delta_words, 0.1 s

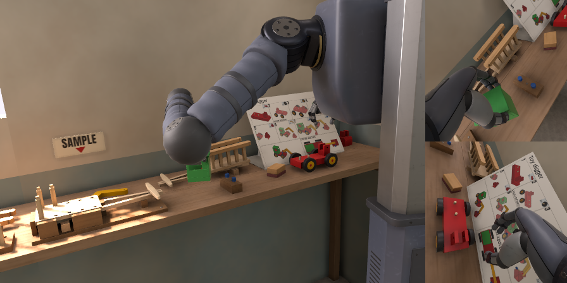R 432 278 1349, 0 100 4, -97 -1 23, 45, tips 15 17 124, 23 77 125, 6 77 126, -10 40 66, -22 39 59. L -46 300 1050, 17 99 -1, -5 0 -100, 50, tips 15 -12 124, 24 -77 125, 6 -77 126, -10 -41 57, -22 -41 52. Base. Camera 443, -2 24 97, 100 7 0

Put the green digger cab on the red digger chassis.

R left 12 down 16 away 6 tipnear 1 cw 7 tipleft 1t499499500i500500500m501500500r500500500l500500500 L right 21 up 12 away 12 cw 9 close 15t502472495i498513498m500514496r500500500l500500500 B500500500
